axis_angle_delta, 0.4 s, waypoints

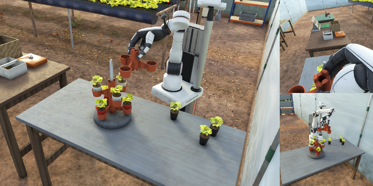R 611 129 480, 67 -1 -75, -1 -100 0, 35, tips 22 33 177, 34 90 178, 9 90 178, -14 61 79, -31 59 72. Base. Camera 1424 971 967, -61 -59 -53, -72 70 4

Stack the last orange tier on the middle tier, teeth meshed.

position: 5.2 -13.7 4.0; rotation: -0.03 -0.03 -1.00 10.3; gripper: 2.0; thumb: 0.3 1.9 -0.4; index: -0.1 -0.8 -0.2; middle: 0.0 -0.8 -0.3; ring: 0.0 0.0 0.0; little: 0.1 0.0 0.0
base: 0.0 0.0 0.0
